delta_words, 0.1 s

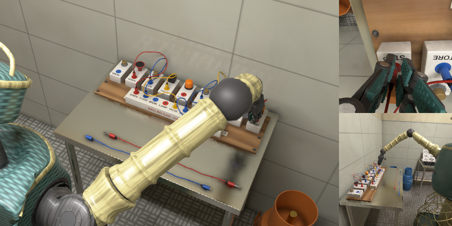R 410 1255 1187, 26 94 22, -69 2 73, 13. Base. Camera 2198, 3 72 69, 100 -4 0

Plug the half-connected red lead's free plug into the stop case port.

R right 1 down 17 near 2 tipaway 0 close 13 B500500500
